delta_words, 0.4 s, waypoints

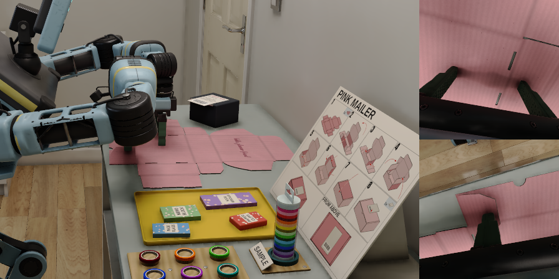R -191 564 1537, 1 100 -2, -17 2 99, 0. L -117 584 1698, 0 100 0, -17 0 99, 110. Base. Camera 599, 2 33 94, 100 -5 0

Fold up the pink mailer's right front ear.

R right 1 up 4 away 1 tipaway 0 L down 10 away 1 tipaway 0 open 1 B500500500
